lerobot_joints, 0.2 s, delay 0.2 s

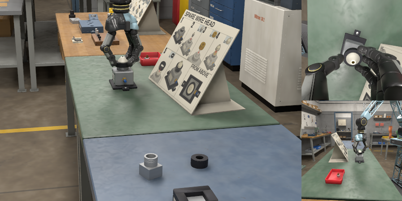R joints -5 34 2 104 -2 42 14, 713 79 977, 1 0 -100, 99 -10 1, 48, tips 0 -33 175, 30 23 176, 0 38 178, -30 21 175. Torso joints 534. Camera -142 -1503 1436, 50 80 -32, 85 -52 1
{"j1.pos": -5.0, "j2.pos": 33.6, "j3.pos": 2.4, "j4.pos": 104.1, "j5.pos": -1.8, "j6.pos": 41.7, "j7.pos": 14.3, "grip.pos": 32, "thumb_x.pos": 0.0, "thumb_y.pos": -33.4, "thumb_z.pos": 174.8, "index_x.pos": 30.3, "index_y.pos": 23.4, "index_z.pos": 176.1, "middle_x.pos": 0.0, "middle_y.pos": 38.2, "middle_z.pos": 178.4, "ring_x.pos": -30.3, "ring_y.pos": 20.7, "ring_z.pos": 175.5, "t1.pos": 534.2}

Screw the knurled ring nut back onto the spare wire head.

{"j1.pos": -13.1, "j2.pos": 33.9, "j3.pos": -7.9, "j4.pos": 103.8, "j5.pos": 6.3, "j6.pos": 42.1, "j7.pos": 52.1, "grip.pos": 22, "thumb_x.pos": 0.0, "thumb_y.pos": -6.5, "thumb_z.pos": 165.4, "index_x.pos": 30.3, "index_y.pos": 12.3, "index_z.pos": 172.5, "middle_x.pos": 0.0, "middle_y.pos": 9.1, "middle_z.pos": 170.6, "ring_x.pos": -30.3, "ring_y.pos": 15.7, "ring_z.pos": 173.5, "t1.pos": 533.3}
